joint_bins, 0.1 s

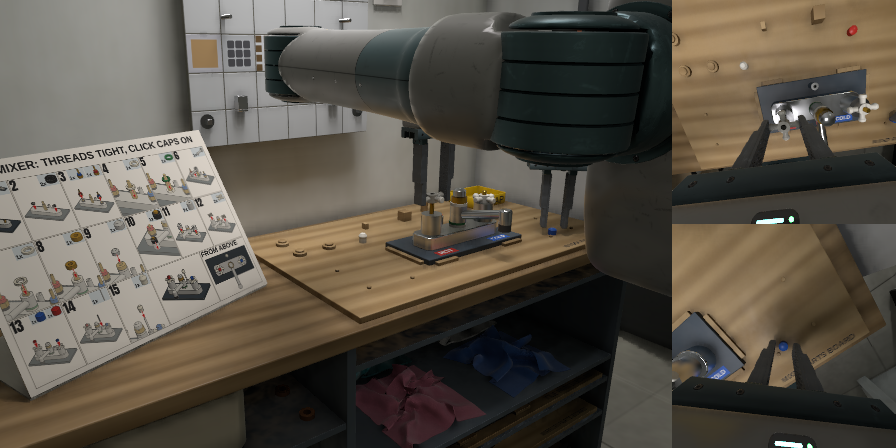R joints 87 65 -98 114 -95 81 -88, 526 -385 41, 0 0 -100, -67 -74 0, 31. L joints 92 5 -90 87 -88 90 -96, 585 -85 126, 0 0 -100, 4 -100 0, 53. Torso joints 654. Base. Camera -225 639 398, 81 -50 -29, -53 -85 0

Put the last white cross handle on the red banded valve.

127 128 128 127 127 127 128 62 126 128 127 128 126 127 128 86 128 128 128 128
